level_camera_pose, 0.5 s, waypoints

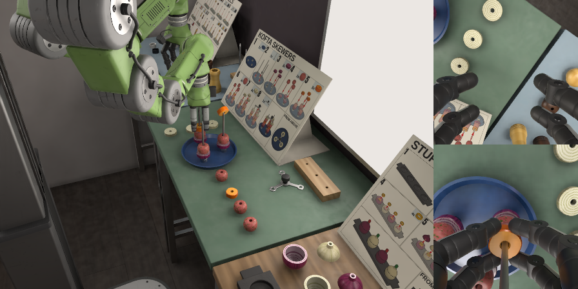R -59 712 1063, 0 100 0, -9 0 100, 6, tips 19 -11 145, 18 11 145, -18 10 145, -18 -11 145. L -124 595 1235, 0 100 0, -77 0 63, 53, tips 19 34 147, 18 -35 146, -18 -35 146, -18 35 147. Base. Camera 795, 0 59 80, 100 1 0
R485678516500600500491500600006t500500500i500500500m500500500r500500500 L469649559500600500423500563053t500500500i500500500m500500500r500500500 B500500500

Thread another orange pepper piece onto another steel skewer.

R485678516500600500491500600015t500494500i500506500m500506500r500494500 L469649559500600500423500563033t500490500i500510500m500509500r500489499
